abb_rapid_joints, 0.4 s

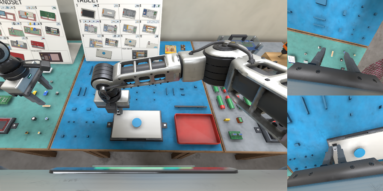R joints 70 -4 -99 86 -110 82 94, 327 104 50, 0 0 -100, -1 -100 0, 14. L joints 74 79 -90 111 81 -76 122, 367 377 112, 0 0 -100, -100 1 0, 60. Torso joints 462. Base. Head 0 58. Camera 109 0 518, 53 0 -85, 0 -100 0
T_ROB_R: MoveAbsJ [69.6,-4.2,-99.2,86.2,-110.1,81.5,94.1], vmax, fine, tool0;
T_ROB_R: g_MoveTo 14.0;
T_ROB_L: MoveAbsJ [73.6,79.3,-90.0,111.0,81.0,-76.3,122.3], vmax, fine, tool0;
T_ROB_L: g_MoveTo 60.1;
Set_torso [462.0];
Set_base [0.0,0.0,0.0];
Set_head [0.0,58.1];

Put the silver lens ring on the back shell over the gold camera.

T_ROB_R: MoveAbsJ [69.4,-4.3,-99.3,85.9,-110.2,81.4,94.4], vmax, fine, tool0;
T_ROB_R: g_MoveTo 9.6;
Set_base [0.0,0.1,0.0];
Set_head [0.0,57.9];
